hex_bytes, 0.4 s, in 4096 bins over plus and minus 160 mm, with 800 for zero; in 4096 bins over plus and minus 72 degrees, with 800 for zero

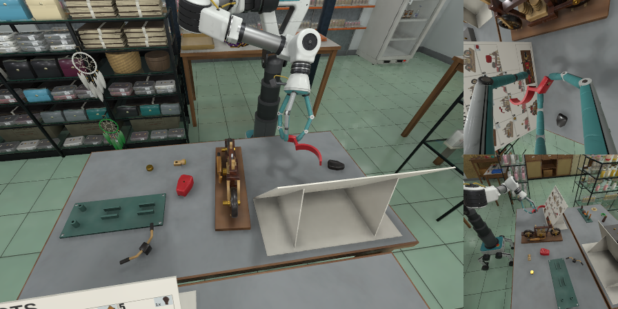R 200 448 552, -10 85 -51, 51 49 71, 50, tips 0 -39 199, 25 12 201, -24 13 201. Base. Camera 1411, 0 69 72, 100 0 0

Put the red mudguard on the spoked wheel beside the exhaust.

89362767D7B58EEBEFCC7800800800800800800800800800800800800
